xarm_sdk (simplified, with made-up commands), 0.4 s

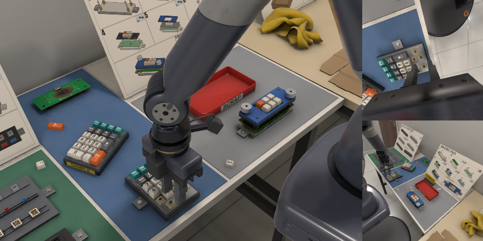R 336 227 848, -3 0 -100, -99 12 3, 28. Base. Camera -10 604 1477, 49 -57 -66, -76 -65 0
arm.set_servo_cartesian([335.8, 226.6, 847.8, 178.2, -0.4, -97.2])
arm.set_gripper_position(213)
base.move(0.0, 0.0, 0.0)

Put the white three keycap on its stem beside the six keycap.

arm.set_servo_cartesian([344.1, 199.8, 862.4, 178.0, 0.6, -89.8])
arm.set_gripper_position(215)
base.move(0.1, 0.0, 0.0)
